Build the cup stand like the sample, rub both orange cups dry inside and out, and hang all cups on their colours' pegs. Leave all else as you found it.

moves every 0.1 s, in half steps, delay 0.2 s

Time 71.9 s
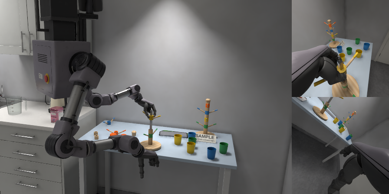C513 R505668550524597498559487579096t515488623i526605624m505606625r489540566l473537559e416609484 L508645689524589461415500447026t515474624i522433626m505433625r488457556l472460550e417601640

L500552500t503488497i499508498
L500528500
hold
hold
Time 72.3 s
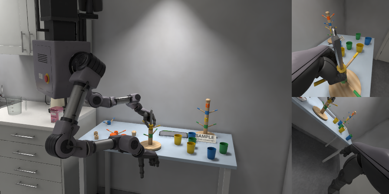C513 R505668550524597498559487579096t515488623i526605624m505606625r489540566l473537559e416609484 L508657689524589461415500447026t515474624i522433626m505433625r488457556l472460550e417600641

hold
Lt501494499i500504499m500503499
Lt499500500i500501500m500500501
Lt500501500i500499500m500499500
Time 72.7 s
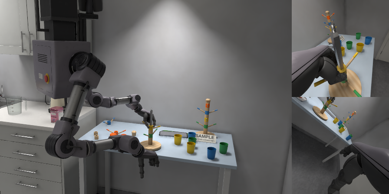C513 R505668550524597498559487579096t515488623i526605624m505606625r489540566l473537559e416609484 L508657689524589461415500447026t516474624i522433626m505433625r488457556l472460550e417600641

hold
Lt501500500i500499500m500499500
Lt500501500i500499500m500499500
Lt500505500i501494500m500495500
Lt500508500i501492500m500491500r500502505l500501504
Lt500509500i501491500m500491500r500503506l500501505
